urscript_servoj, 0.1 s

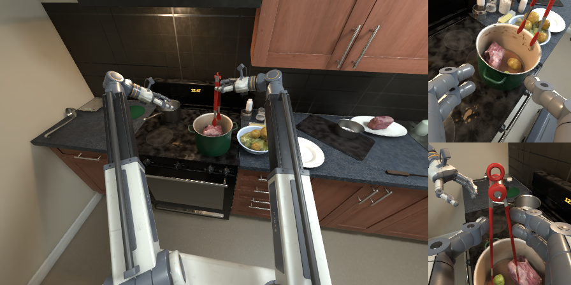R joints -3 109 258 68 -77 26, 762 92 423, 28 92 -28, 95 -30 -2, 22, tips 0 -19 146, 12 19 146, -12 22 147. L joints 31 108 266 55 -100 23, 713 342 336, 42 -68 -60, -80 -59 11, 60, tips 0 39 145, 12 -38 147, -12 -38 147. Torso joints 679. Camera 44 13 740, 72 10 -69, 14 -99 0
servoj([-0.0575, 1.8976, 0.258, 1.1816, -1.3382, 0.4451]) # right
rq_move(210) # right
set_thumb([0.000, -0.019, 0.146]) # right
set_index([0.012, 0.019, 0.146]) # right
set_middle([-0.012, 0.022, 0.147]) # right
servoj([0.5445, 1.8806, 0.266, 0.9553, -1.7473, 0.3934]) # left
rq_move(134) # left
set_thumb([0.000, 0.039, 0.145]) # left
set_index([0.012, -0.038, 0.147]) # left
set_middle([-0.012, -0.038, 0.147]) # left
set_torso([0.679])

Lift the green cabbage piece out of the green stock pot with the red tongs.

servoj([-0.0568, 1.8976, 0.258, 1.1809, -1.3372, 0.4445]) # right
rq_move(240) # right
set_thumb([0.000, -0.014, 0.144]) # right
set_index([0.012, 0.014, 0.145]) # right
set_middle([-0.012, 0.017, 0.146]) # right
servoj([0.5621, 1.9053, 0.267, 0.8400, -1.7202, 0.4369]) # left
set_thumb([0.000, 0.039, 0.146]) # left
